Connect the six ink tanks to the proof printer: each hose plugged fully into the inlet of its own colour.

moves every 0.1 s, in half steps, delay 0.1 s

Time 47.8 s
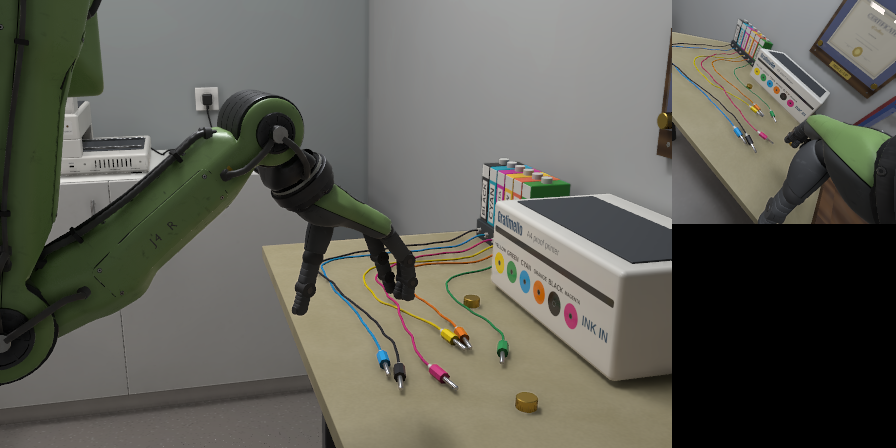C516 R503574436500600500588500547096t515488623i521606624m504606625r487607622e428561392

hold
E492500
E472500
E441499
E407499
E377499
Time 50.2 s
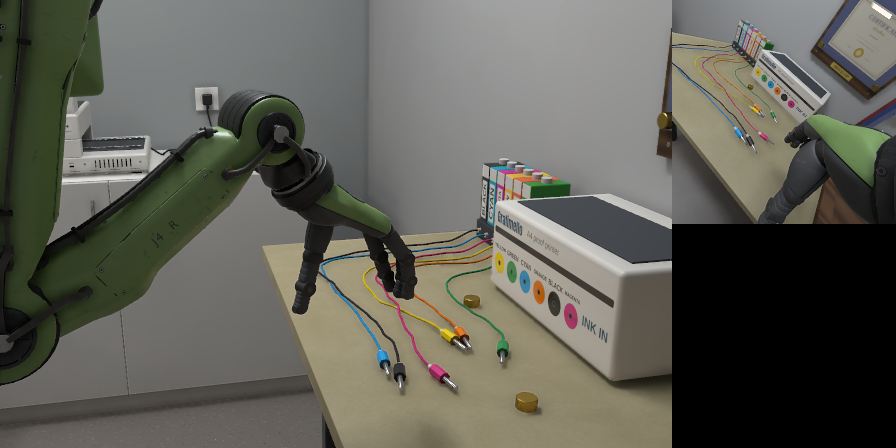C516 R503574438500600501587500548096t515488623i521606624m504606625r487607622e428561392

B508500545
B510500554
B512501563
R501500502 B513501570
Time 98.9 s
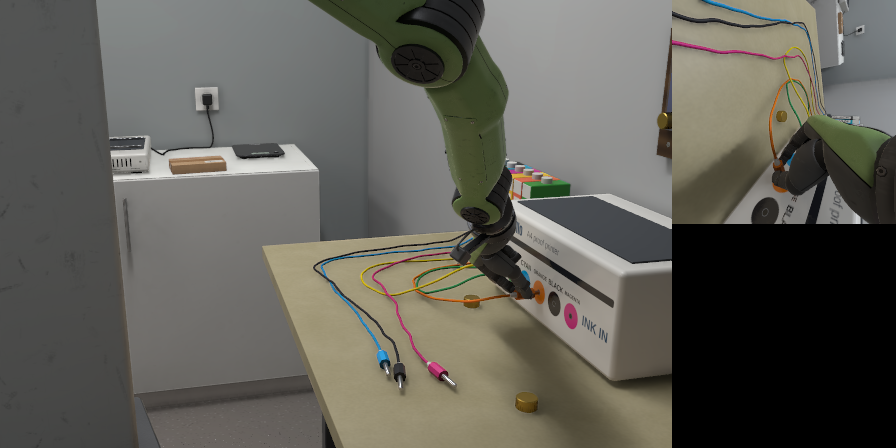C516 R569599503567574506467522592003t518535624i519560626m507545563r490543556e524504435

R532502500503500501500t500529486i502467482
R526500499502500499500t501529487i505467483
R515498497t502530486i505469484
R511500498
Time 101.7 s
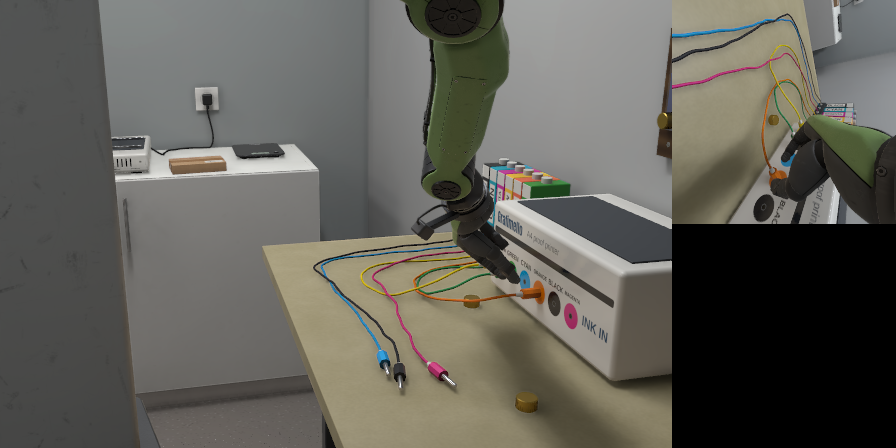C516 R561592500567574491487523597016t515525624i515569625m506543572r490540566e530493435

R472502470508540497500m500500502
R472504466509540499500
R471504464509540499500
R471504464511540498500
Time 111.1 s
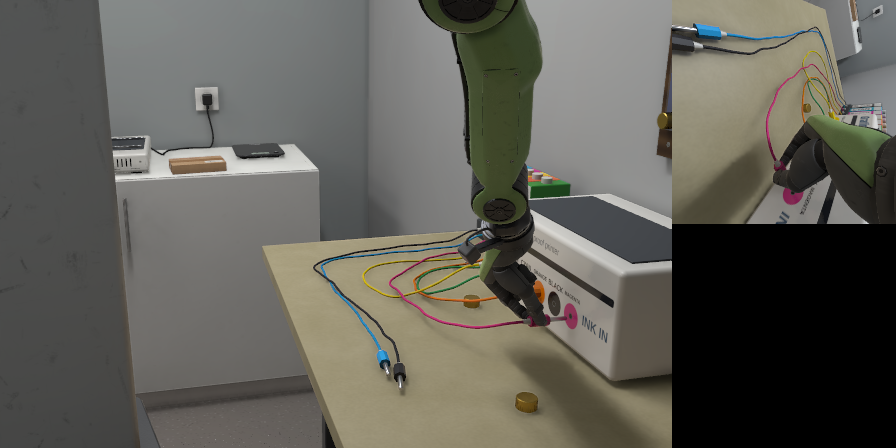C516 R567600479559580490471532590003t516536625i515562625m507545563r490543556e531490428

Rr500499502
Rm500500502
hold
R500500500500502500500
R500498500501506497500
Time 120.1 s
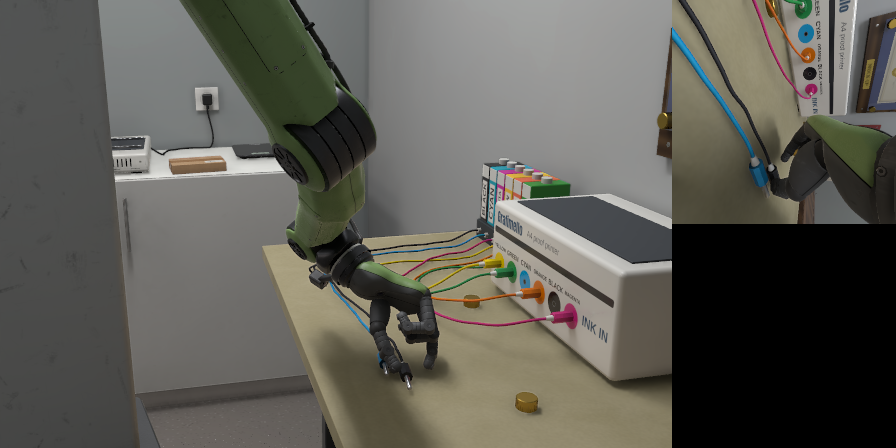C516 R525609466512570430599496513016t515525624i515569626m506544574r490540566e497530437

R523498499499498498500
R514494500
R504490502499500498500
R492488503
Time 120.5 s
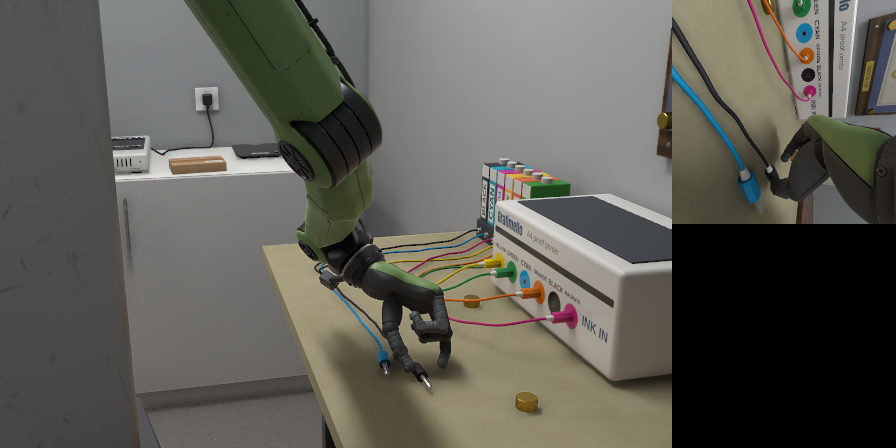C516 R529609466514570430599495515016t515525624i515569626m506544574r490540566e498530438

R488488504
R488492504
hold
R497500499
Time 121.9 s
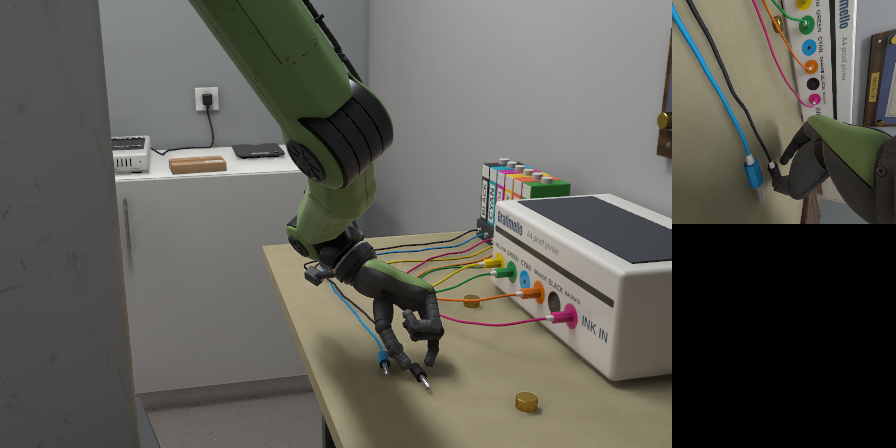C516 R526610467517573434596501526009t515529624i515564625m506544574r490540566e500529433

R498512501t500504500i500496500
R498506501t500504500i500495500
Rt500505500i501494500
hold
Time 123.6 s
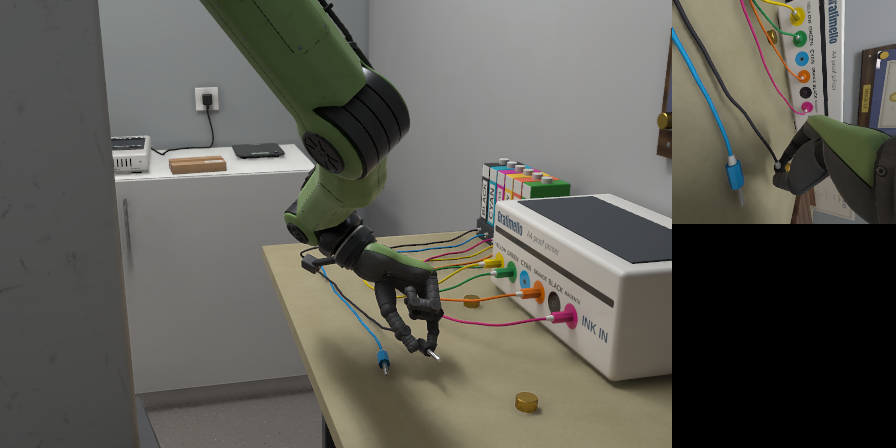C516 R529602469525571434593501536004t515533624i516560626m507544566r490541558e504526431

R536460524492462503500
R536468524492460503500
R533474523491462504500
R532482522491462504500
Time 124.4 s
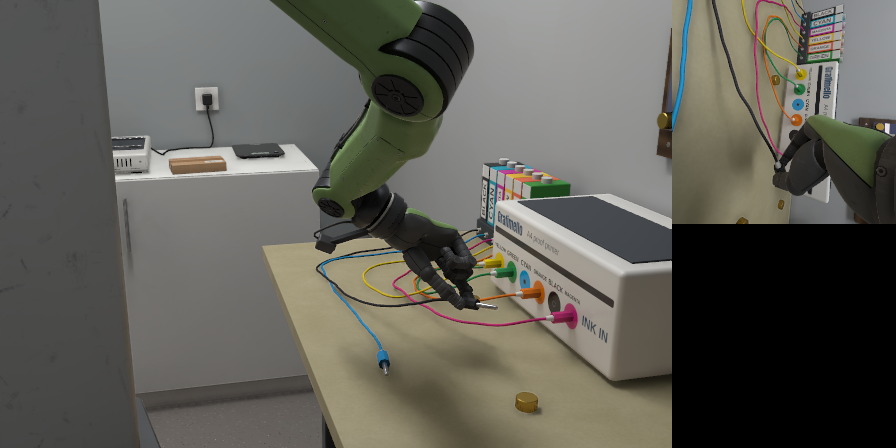C516 R543592478554566447561513578004t515533624i516560626m507544565r490542558e520511428

R530502516493462507500
R530504516493462507500
R529504517491460508500
R529502517490460507500
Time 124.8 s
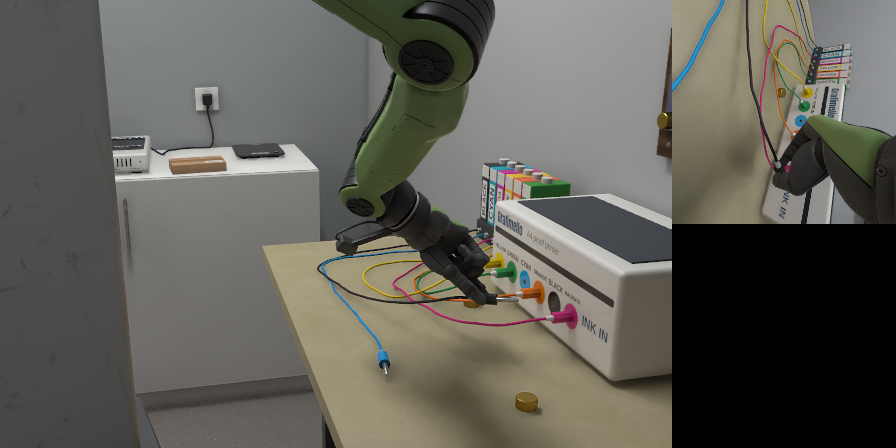C516 R550593482563566460537520591004t516533624i516560626m507544565r490542558e525503428

R529500517490462507500
R527496515490462507500
R527496515490462507500
R526494516490462507500
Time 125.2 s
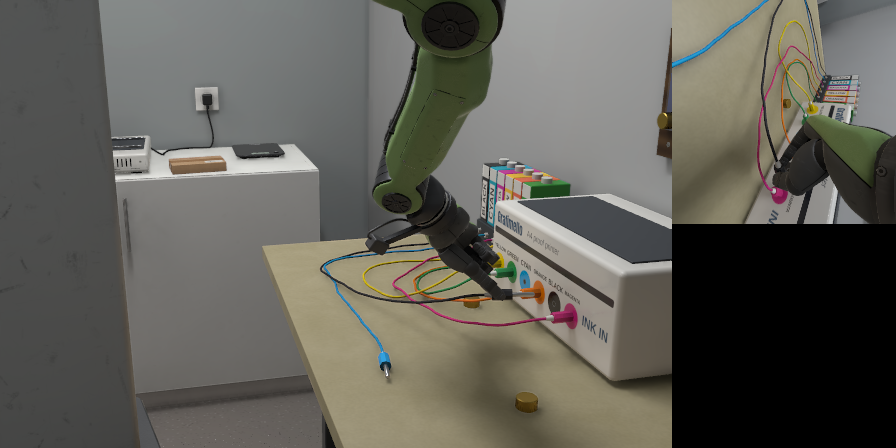C516 R556592486570567474510528596004t516533624i516560626m507544565r490542558e529496430

R524496517490464507500
R522502514492468506500
R522512511495474506500
R519524506498484504500
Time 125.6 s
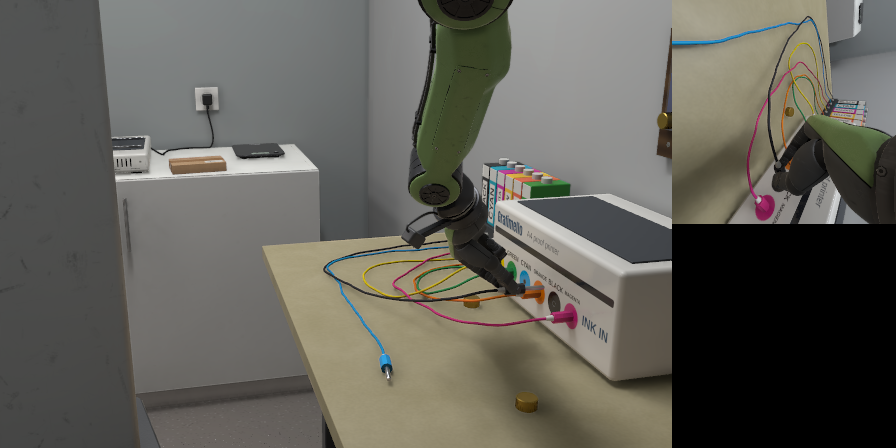C516 R561593490571569486485534593004t516533624i516560626m507544565r490542558e531489433

R513532505499492503500
R507530503501498502500
R504520502
R501510502
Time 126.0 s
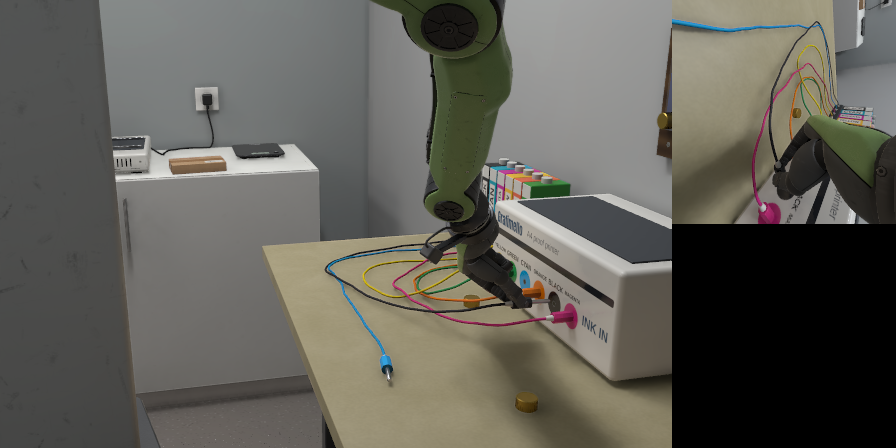C516 R563598490571570490479534592004t516533624i516560626m507544565r490542558e529496430

hold
hold
R500500500
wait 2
R501500502500498500500
R504500502500496500500
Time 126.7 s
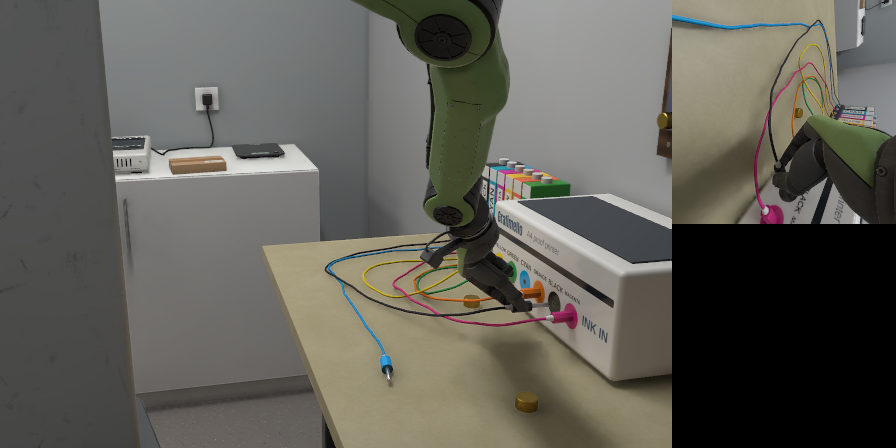C516 R564599491571570490480534592004t516533624i516560626m507544565r490542558e528498430

R508500502500496500500
R510498500500496500500
R509498503
R511498502
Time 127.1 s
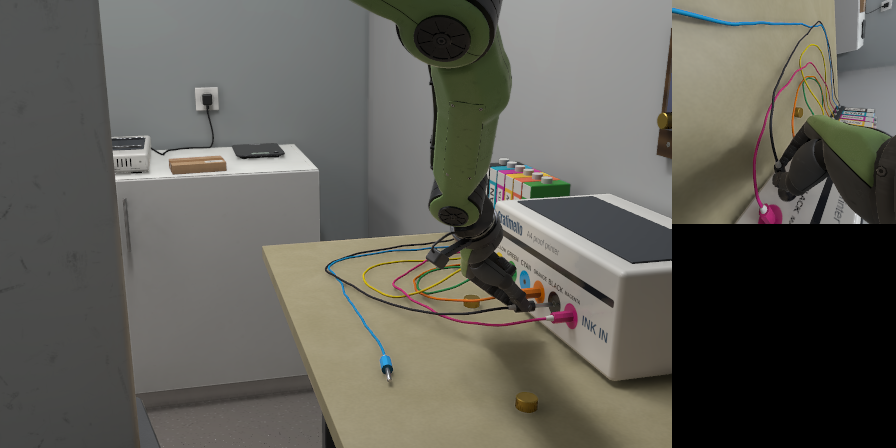C516 R565599491571570492477534591004t516533624i516560626m507544565r490542558e528498430

R508500502501500502500
R506500501
hold
hold
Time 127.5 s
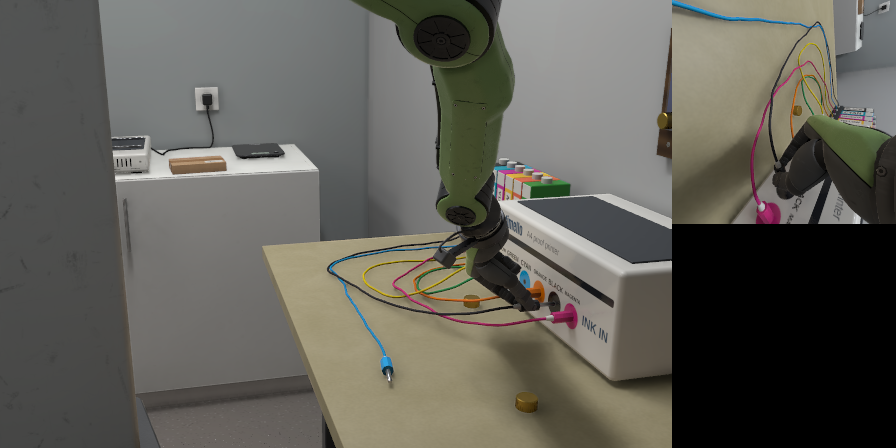C516 R567599491570571493476533591004t516533624i516560626m507544565r490542558e528498430

R500500500
hold
Rt500509497i501491497m500500501r500500501
R503500501499500498500t501514496i502486496
R506500501501502497500t501517495i503484494m500501499r500500499
R510500500i503483494m500501498r500501498
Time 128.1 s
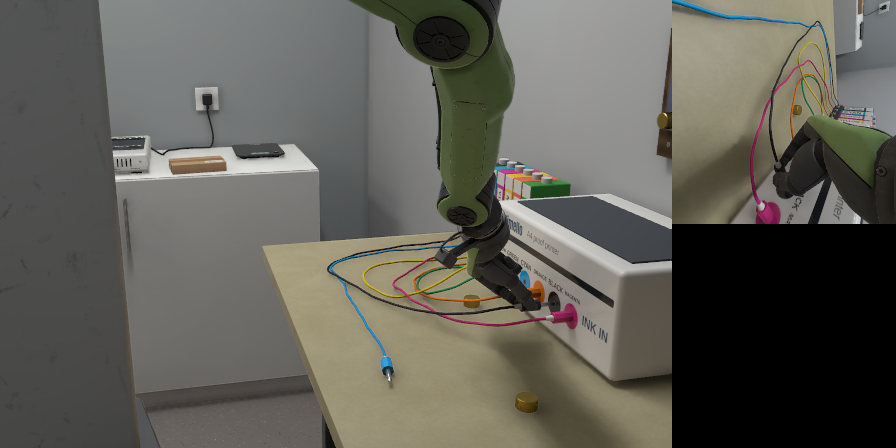C516 R567599491571570493476533591003t515534624i516560626m507544566r490542559e527499431

R514498500501502497500
R517498500m500500498r500501498
R522498500t502518494i503482493
R526500499502500499500t502521492i504479491
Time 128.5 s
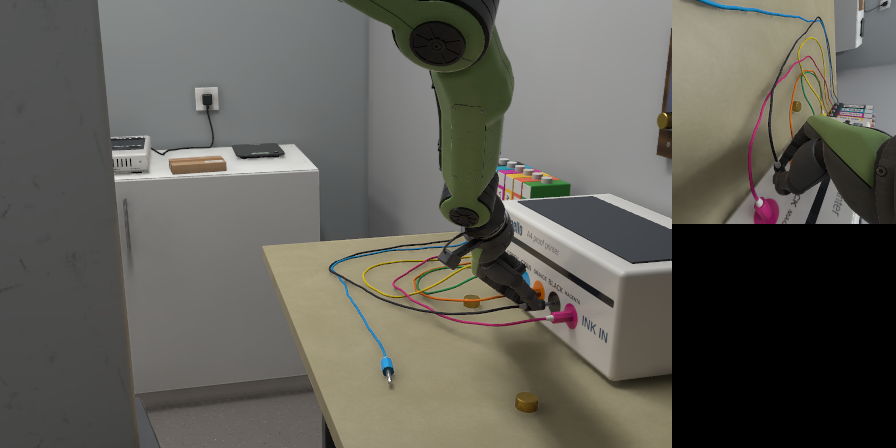C516 R569599492572569492478533592003t516534624i516559626m507545564r490543557e527499431

R528498498t502524490i504475489
R529498500502500499500t502527488i503472487
R532500500502500499500t500529487i500469484
R533500499t501531485i504466482
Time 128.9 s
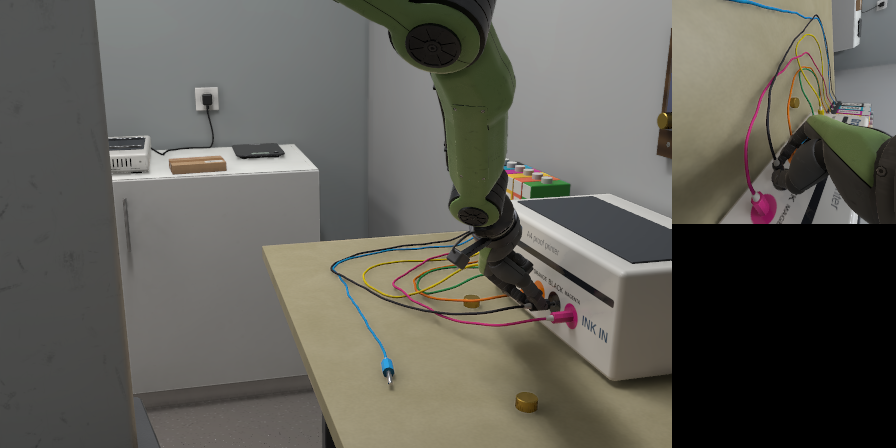C516 R572599492571570494477532592002t518536624i518560626m507545563r490543556e526500432

R528498498501502497500
R515498497
R509498499
R503500498
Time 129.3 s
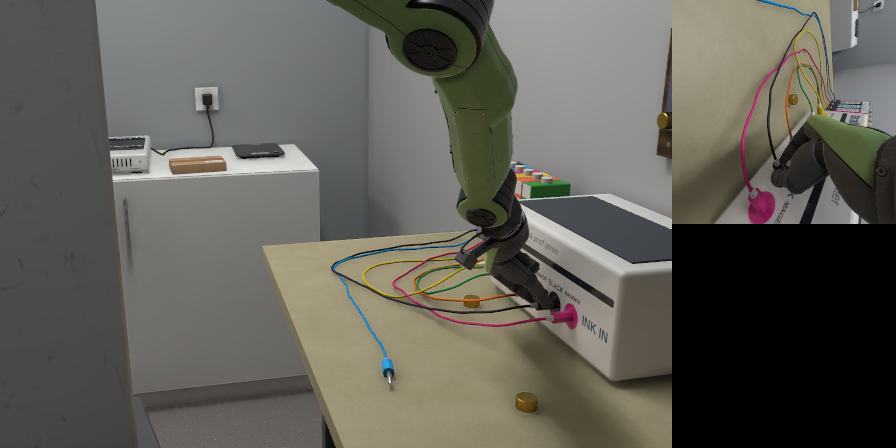C516 R574599493571570494477531592002t518536624i517560626m507545563r490543556e526501432

R499500498
R496500498499500498500
R494500499
hold
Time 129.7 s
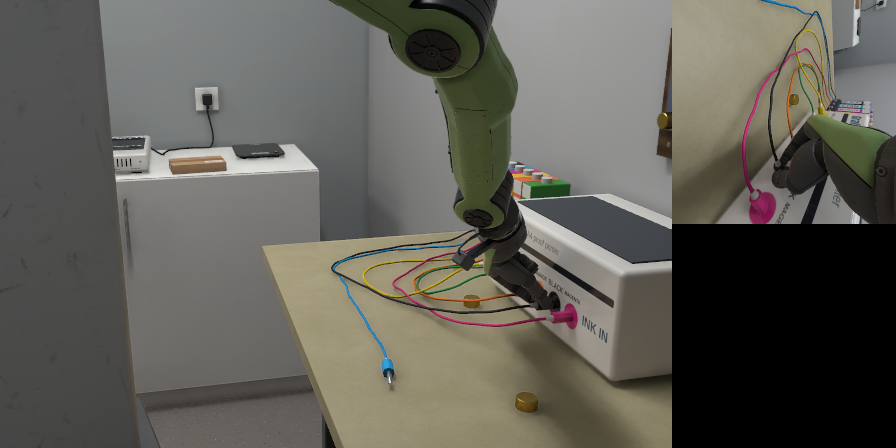C516 R573599493572570493478532592002t516536624i516560626m507545563r490543556e526501432

R496498498
R494498499
hold
Rt502524490i504474489
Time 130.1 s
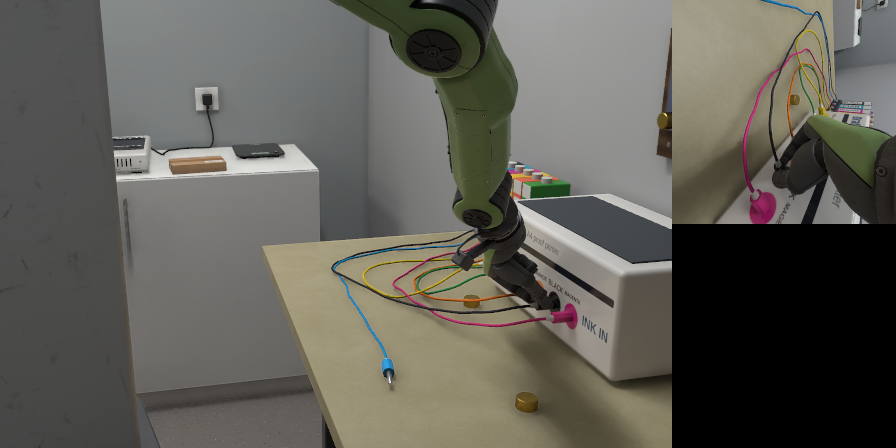C516 R573600493572569493478532592002t516536624i516559626m507545563r490543556e526501432

R497498499t501509497i501491497
Rt500499500i500501500
Rt500498500i499502500
Rt500497500i500503500
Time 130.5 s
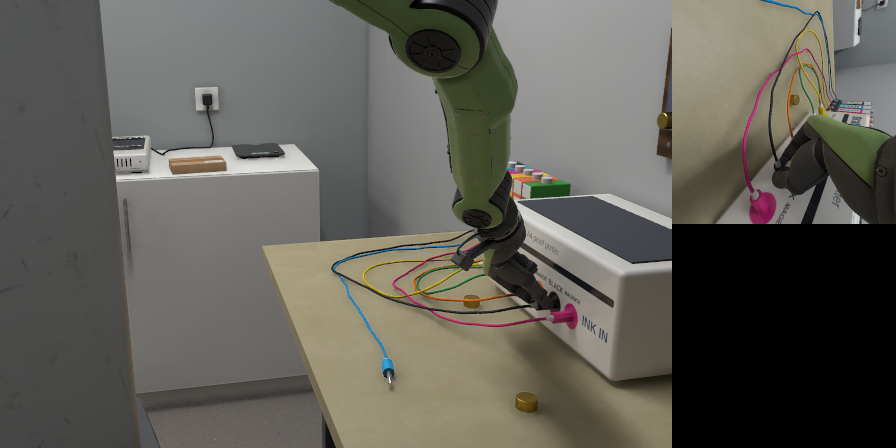C516 R573599493572569493478532592004t516534624i516561626m507545563r490543556e526501432

R497500499t500497500i499503500
R494498499t500491500i499507499m500499505r500498504
R492490498497500499500t500493500i499505499m500499504r500499505
R489480498m500499508r500499505
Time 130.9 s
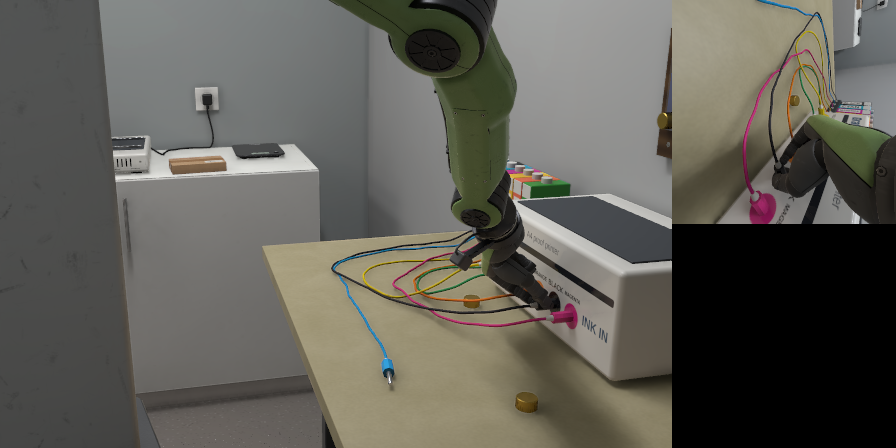C516 R573599493572569493478532592010t515530624i515565626m507544563r490543556e526501432

R481472496497504499500t500499500r500499506
R471470496499510498500
R462476497502518496500m500500502r500499504
R461488496505528494500m500500502
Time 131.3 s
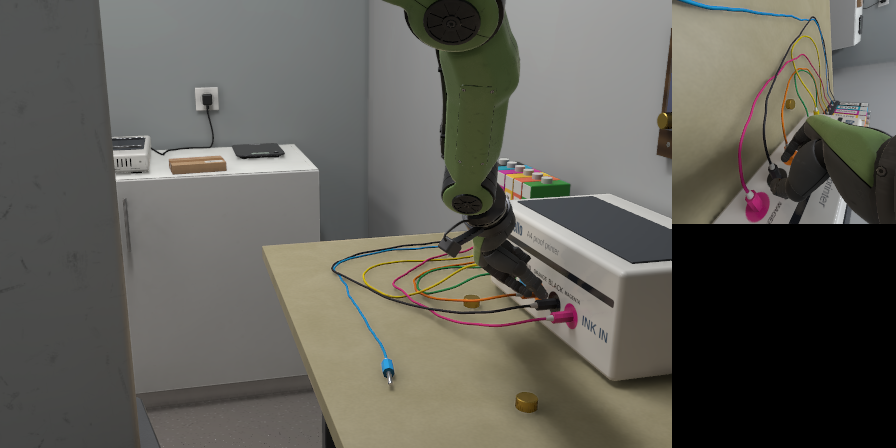C516 R569595492572569490481533592016t515525624i515569625m507543571r490541564e530493432

R459498494510536493500
R459502494511538495500m499500502
R459502494511538495500
R460502491511540495500
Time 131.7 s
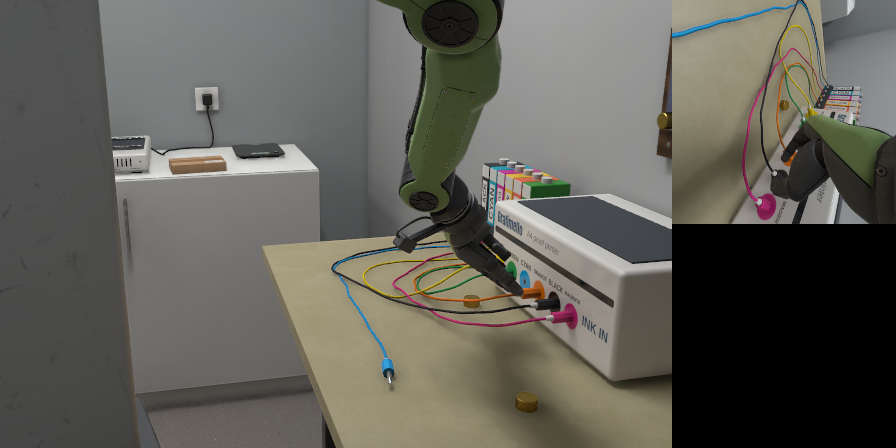C516 R561593491571567478504528596016t515525624i515569625m507543573r490540566e529496432

R462502490511540495500
R462502490509540496500
R460502488509540496500
R459502487509540496500
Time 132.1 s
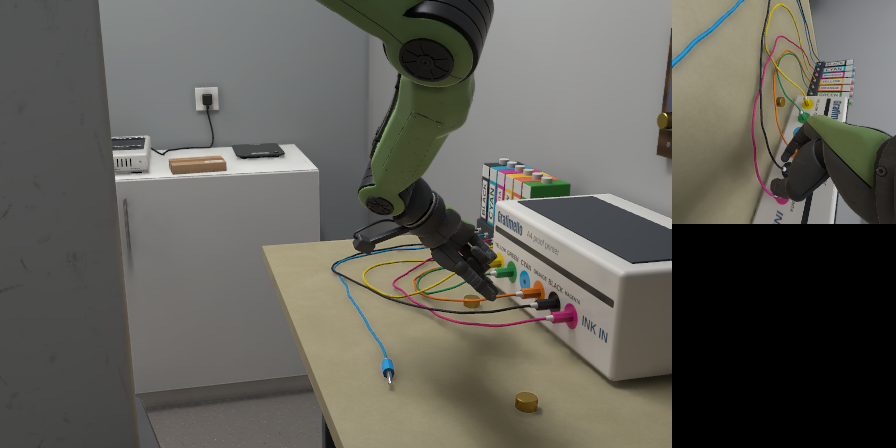C516 R553594488565567464531520593016t515525624i515569625m506543573r490540566e524504431

R461502486508540497500
R461504486508540497500
R458504485508542497500
R458504485507542495500
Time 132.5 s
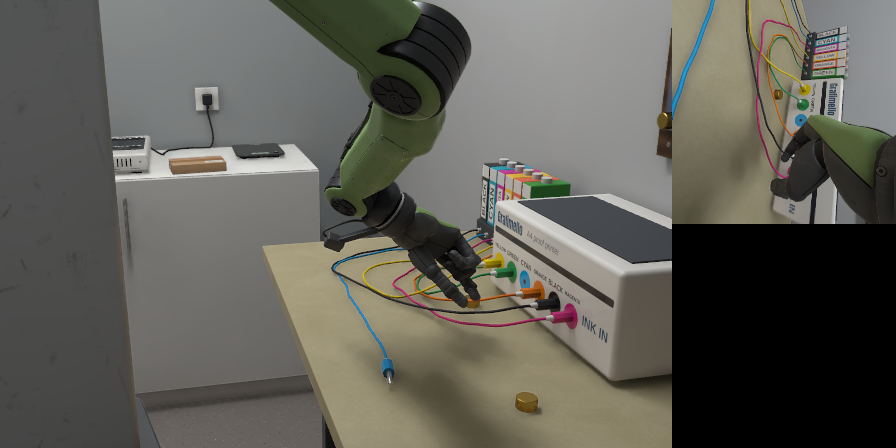C516 R544594485554568451557514581016t515525624i515569625m506543573r490540566e519512431

R458504485507540495500
R457504486507540495500
R454504486507540495500
R454504486507540495500
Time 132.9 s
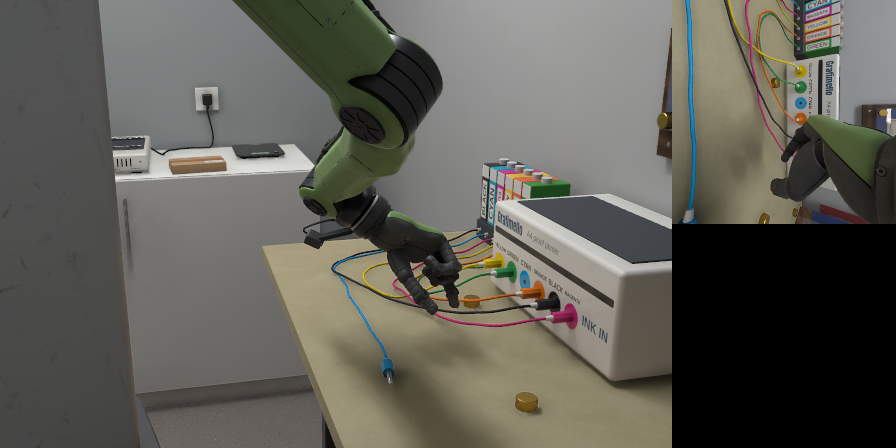C516 R535595482540570441578508562016t515525624i515569625m506543573r490540566e512519433

R453504484507540493500
R451504485507540493500
R449506486504538492500
R453504488504536492500
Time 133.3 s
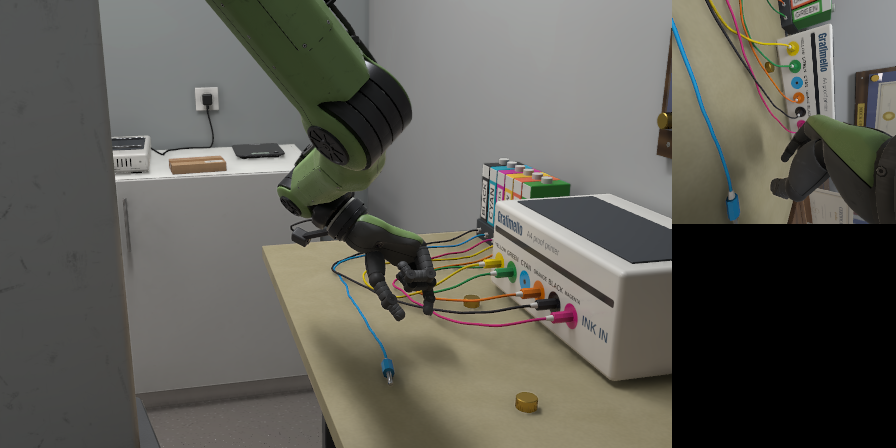C516 R524596478525572435593502538016t515525624i515569625m506543573r490540566e504525436

R462504490503528493500
R474502494502518496500
R486502497
R496500501502502499500
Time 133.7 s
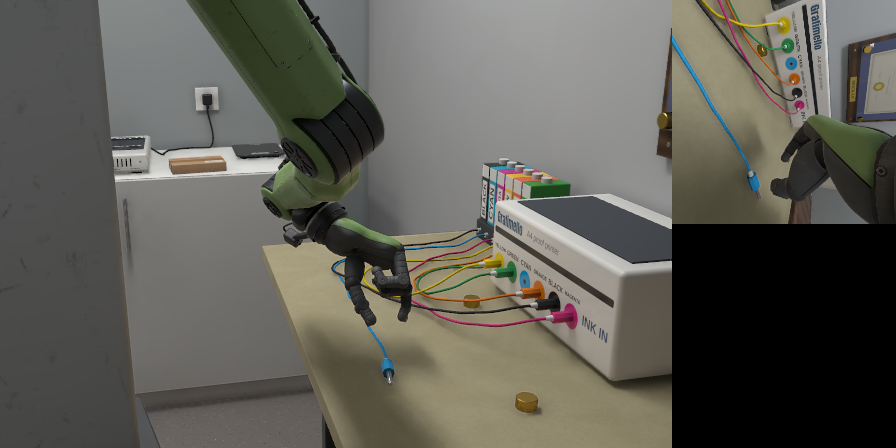C516 R516597476515573433598497518016t515525624i515569625m506543573r490540566e498529439

R500500500
R500500500500500500500
R500502500
R500510500e498510501
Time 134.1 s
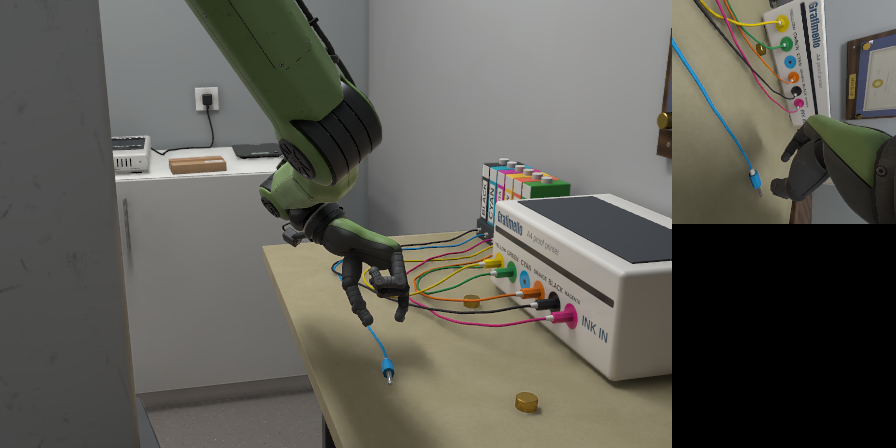C516 R516597476514573433598497517016t515525624i515569625m506543573r490540566e498529439

R500522500e500522500
R499528498e500532500
R500522500e500526500
R500510500
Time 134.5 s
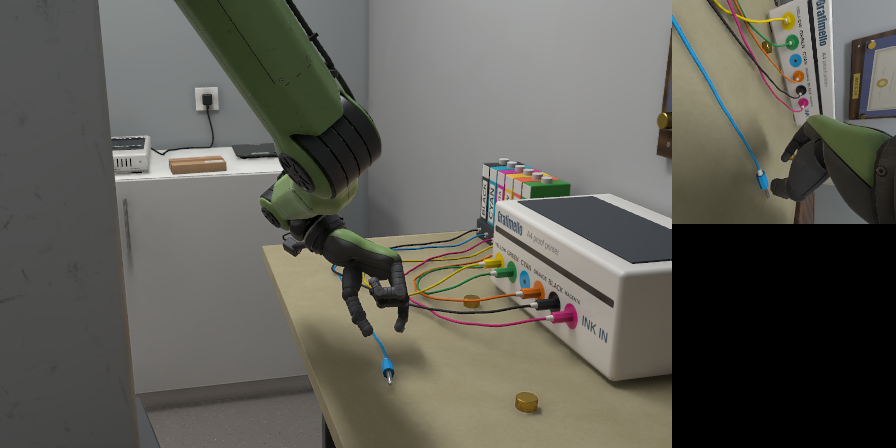C516 R516602476514573433598497517016t515525624i515569625m506543573r490540566e498533439

hold
hold
hold
R501504494t500502500i500498500
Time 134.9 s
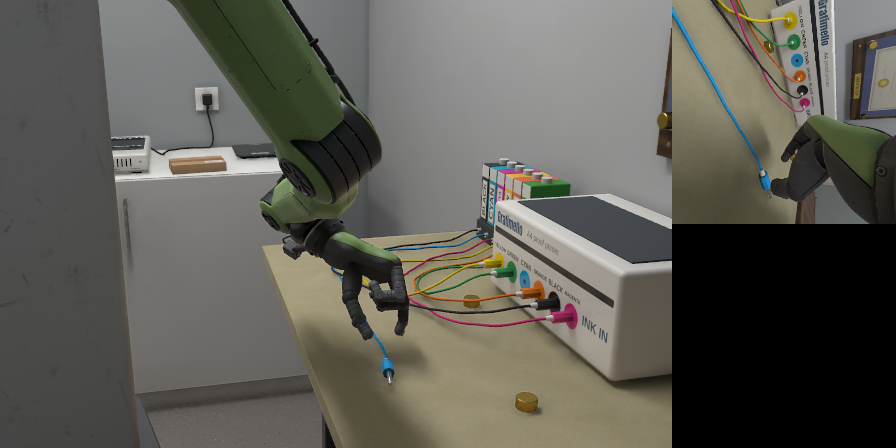C516 R516602476514573433598497517016t515525624i515569625m506543573r490540566e498534439

R501508487t500503500
R501514477500498500500t500507499i501493499m500501499r500500499
R502518472501496502500t500501500i500498500m500501501r500500501
R504524473502496503500t500505499i500494499m500501500r500500499
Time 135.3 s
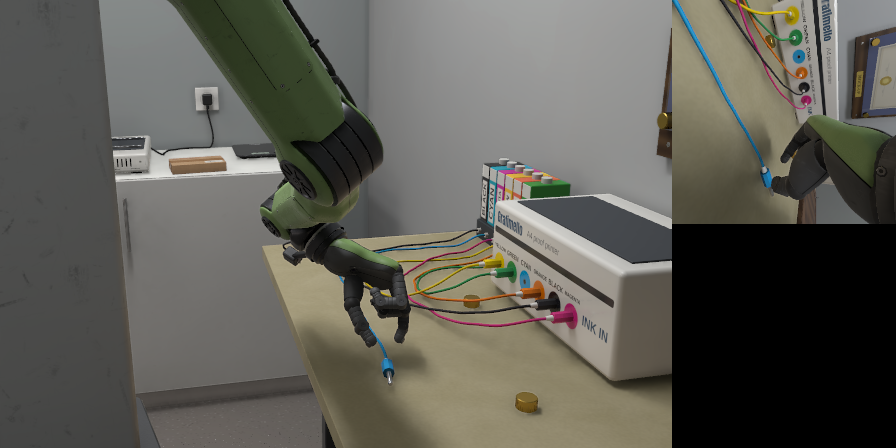C516 R516604473514573433598497518010t515529624i516565625m506543573r490540565e498534437

R504528481504498502500t499498501i499501501m500500501r500500501
R503528491502500503500t500498500m500500501
R501526497502502503500t500501501i500498501
R500518500t500505500i501494500
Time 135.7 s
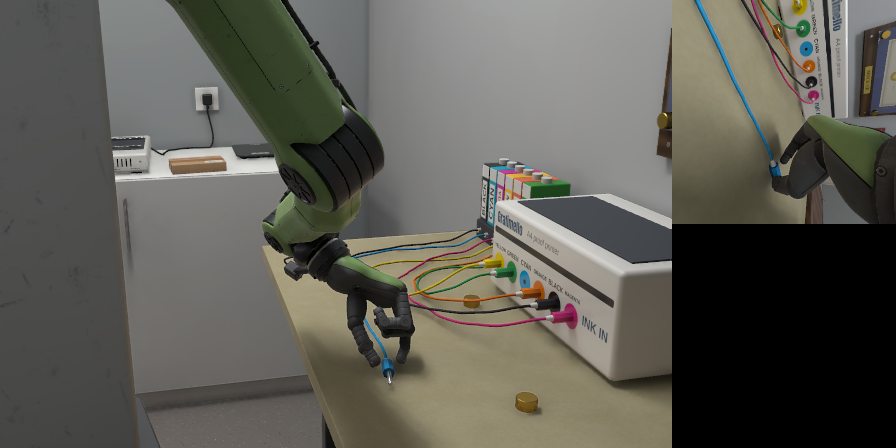C516 R517610470513575435598499519011t515529624i515565626m506544574r490540566e498535434

R500510500t500505500i501493500
R500504500t500506500i501493500
Rt501502499i501496499
Rt501507498i501492497m500500498r500500499
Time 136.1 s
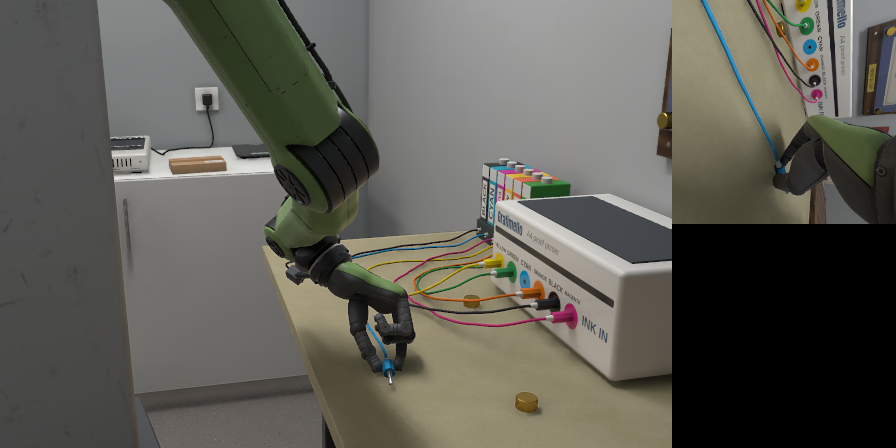C516 R517611470513575435598499518005t515532625i515561627m506544574r490540566e497535434

Rt501512496i502487495m500500497r500500497
Rt501513496i502486495
Rt502513496i503485495m500500497r500500497
Rm500500497r500500497
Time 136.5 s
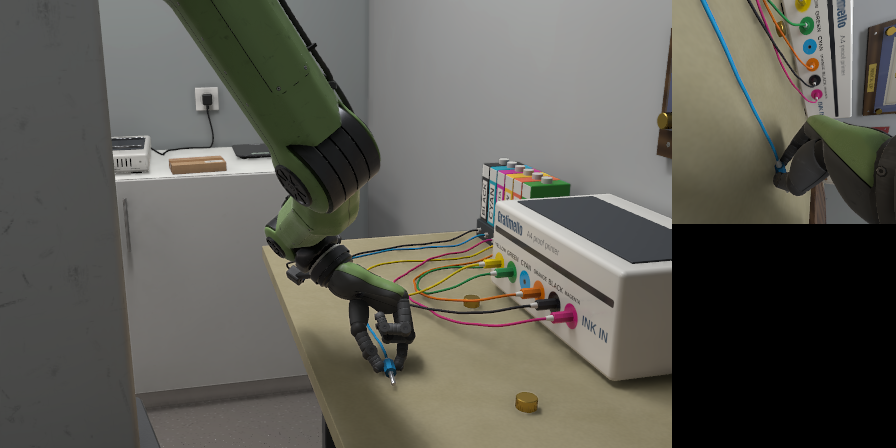C516 R517611470513575435598499518003t515534624i515560626m506544572r490540563e497535434

Rm500500497
R496502501m500500497r500500497
R496494501500498500500
R497484502499498498500m500500497r500501497
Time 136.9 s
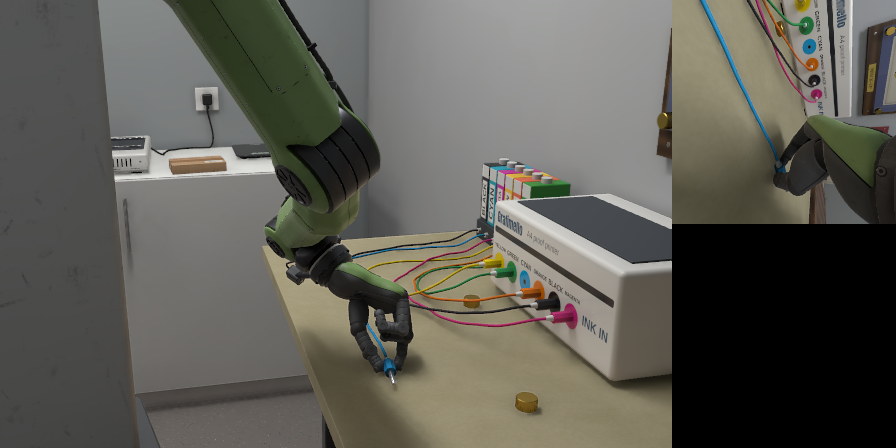C516 R517611470513575435598499518003t515534624i516560626m506544568r490541560e497535434

R503468505498494497500t501511497i501488496m500500497r500501497
R508456509495490496500t501507498i500492497m500500497
R520450518496482498500t501505499i500493498r500501499
R528452527496472501500
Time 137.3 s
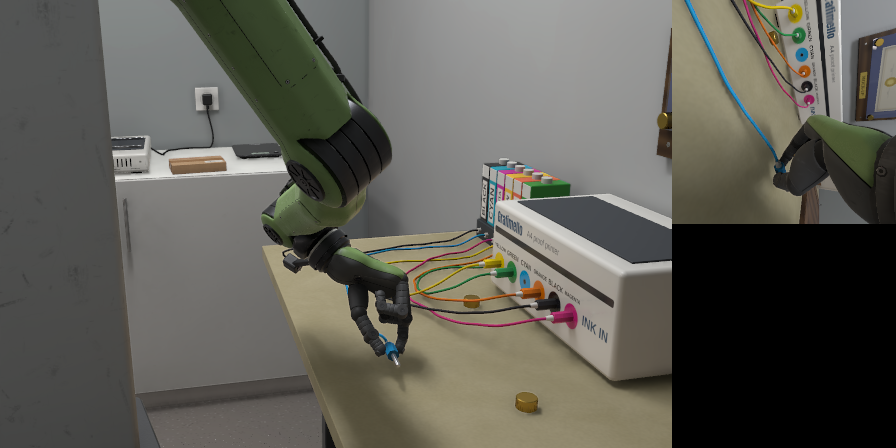C516 R518604471518573434597498523004t515533624i516559626m506544565r490542557e500534433

R535458534495464503500t502507498m500500501r500500501
R538466537495460503500i501494498
R538472537495460503500
R535476537495460503500
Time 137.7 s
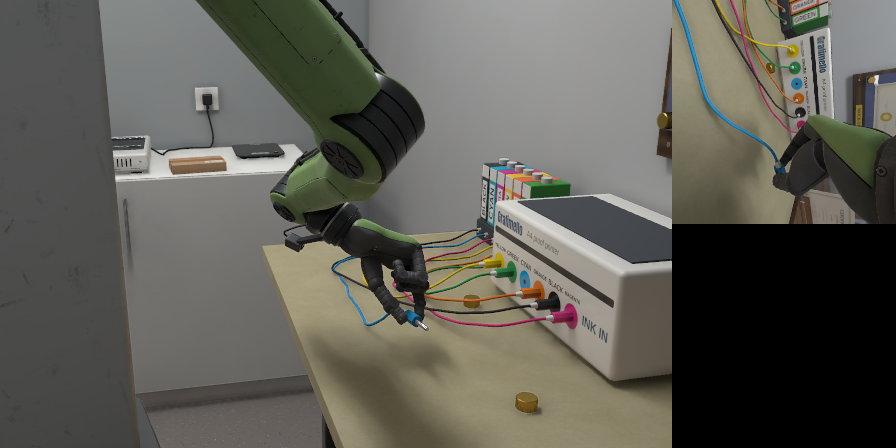C516 R526596478532572439588501547004t515533624i516559626m506544565r490542558e508527433

R533480538495458503500
R533486538495458503500
R534492535495460503500
R533496533498460504500t501507498i501492498r500500501
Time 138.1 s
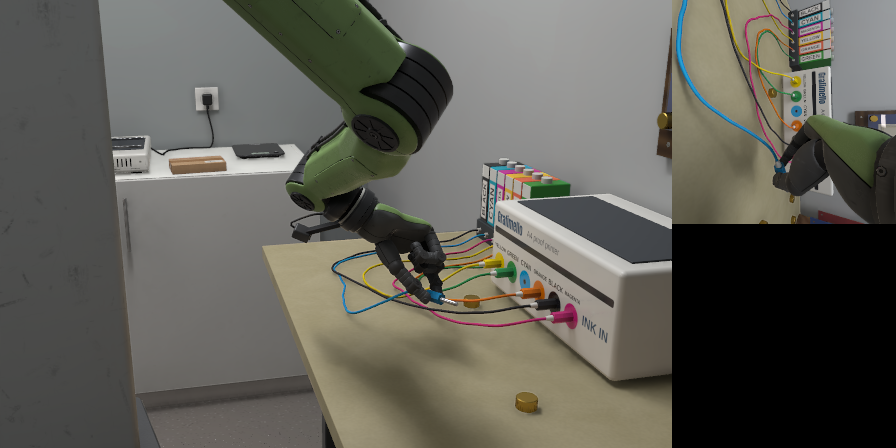C516 R533593486547571447571506570004t515533624i516560626m506544566r490542558e515520433

R531498535498458504500i501493498
R531500535496458505500
R533502533495460503500
R532502532495460503500
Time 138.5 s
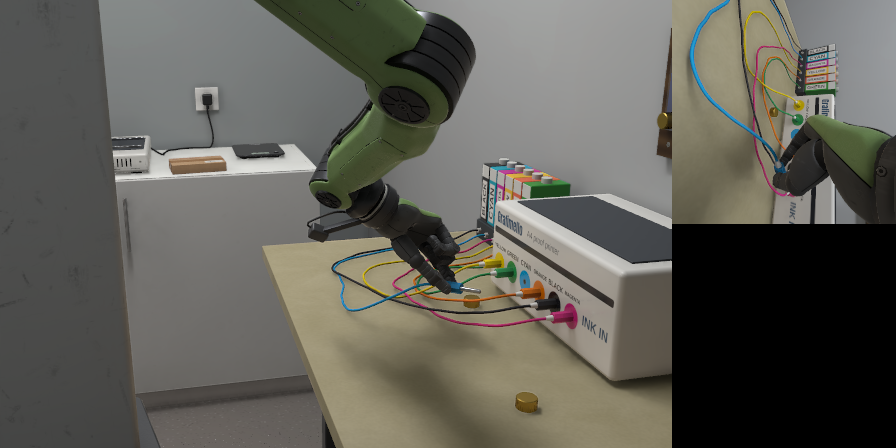C516 R540592494558571461547510588004t515533624i516559626m506544566r490542559e521513433

R530502533496458505500
R529502531496458505500i501493498
R529500531495460503500
R528498530495460503500
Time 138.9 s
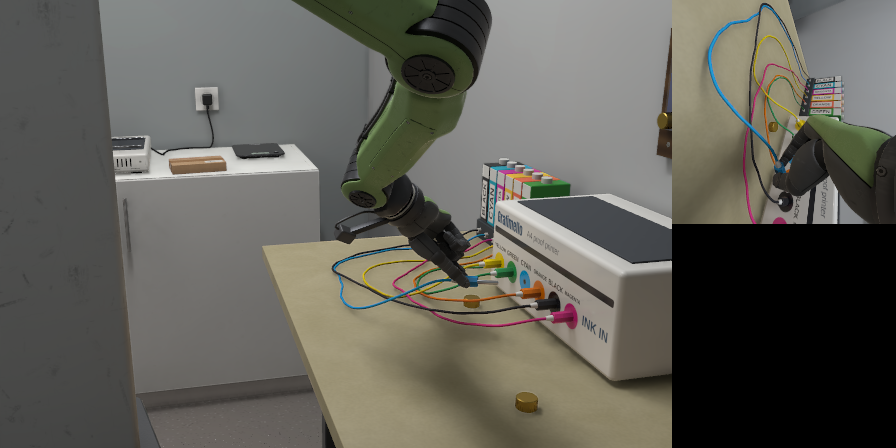C516 R547593501565572476520514597004t515533624i516559626m506544566r490542559e526506434

R526498531495460503500
R526496528495458506500
R526494528495458506500
R525496526493460505500
